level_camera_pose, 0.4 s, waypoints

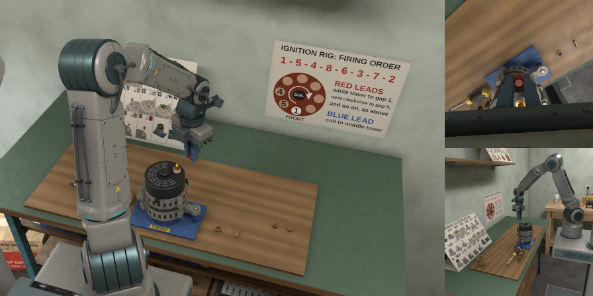R -45 875 943, 0 100 0, 72 0 -69, 14. Base. Camera 1087, 3 67 74, 100 -4 0
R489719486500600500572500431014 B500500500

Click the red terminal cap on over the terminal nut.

R480710477500600500581500441000
